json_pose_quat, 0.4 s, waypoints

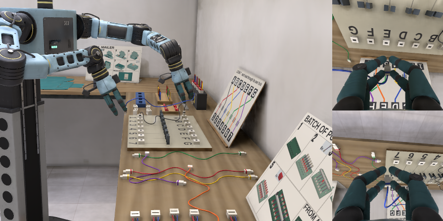R 435 -86 166, 40 24 -88, -51 86 0, 4, tips 19 -10 131, 19 10 131, -19 13 132, -19 -13 132. L 606 204 173, 32 20 -93, -52 86 0, 3, tips 18 10 131, 19 -10 131, -19 -13 132, -19 13 132. Base. Camera 1096 -1340 509, -34 91 -24, 93 36 3
{"right": {"position": [0.435, -0.086, 0.166], "rotation": [0.233, -0.258, 0.935, 0.065], "gripper": 0.004, "thumb": [0.019, -0.010, 0.131], "index": [0.019, 0.010, 0.131], "middle": [-0.019, 0.013, 0.132], "ring": [-0.019, -0.013, 0.132]}, "left": {"position": [0.606, 0.204, 0.173], "rotation": [0.186, -0.262, 0.945, 0.052], "gripper": 0.003, "thumb": [0.018, 0.010, 0.131], "index": [0.019, -0.010, 0.131], "middle": [-0.019, -0.013, 0.132], "ring": [-0.019, 0.013, 0.132]}, "base": [0.000, 0.000, 0.000]}

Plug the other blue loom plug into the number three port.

{"right": {"position": [0.435, -0.086, 0.165], "thumb": [0.019, -0.009, 0.131], "index": [0.019, 0.009, 0.131], "middle": [-0.019, -0.023, 0.110], "ring": [-0.019, 0.023, 0.109]}, "left": {"position": [0.607, 0.203, 0.173], "gripper": 0.004, "middle": [-0.019, 0.024, 0.108], "ring": [-0.019, -0.024, 0.107]}, "base": [-0.040, 0.067, -0.082]}
